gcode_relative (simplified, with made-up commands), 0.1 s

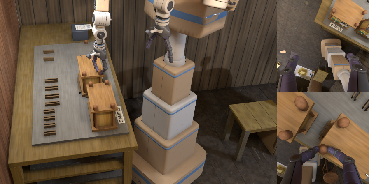R 440 -149 168, 1 0 -100, 7 -100 1, 19, tips 0 -17 146, 0 18 146. L 360 197 418, 0 0 -100, 0 -100 0, 126, tips 0 75 146, 0 -74 147. Base. Camera 1336 1091 1205, -55 -57 -61, -74 67 4

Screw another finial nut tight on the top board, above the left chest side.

T1 G91 G1 X0.0 Y0.0 Z-0.5 A0.3 B0.0 C-12.1 S4.1
